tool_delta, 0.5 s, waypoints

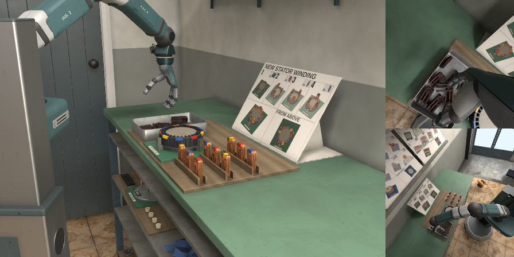R -141 316 1440, -58 80 -17, 77 60 22, 81, tips 16 0 124, 23 93 125, 6 98 125. Base. Camera 462, 0 29 96, 100 1 0

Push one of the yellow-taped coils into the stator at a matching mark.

R383546467500497496456t500523500i501476500m500477500 B500500500
